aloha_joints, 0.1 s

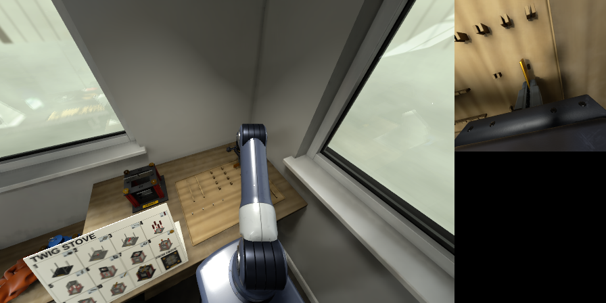R joints 26 73 50 0 58 63, 607 -263 46, 0 1 -100, 100 2 0, 3. Torso joints 583. Base. Camera 17 117 813, 66 -31 -69, -43 -90 0
[0.451, 1.266, 0.872, 0.006, 1.004, 1.094, 0.03, 0.583, 0.000, 0.000, 0.000]

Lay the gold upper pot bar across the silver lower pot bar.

[0.410, 1.206, 0.928, 0.001, 1.008, 1.075, 0.00, 0.583, 0.000, 0.000, 0.000]
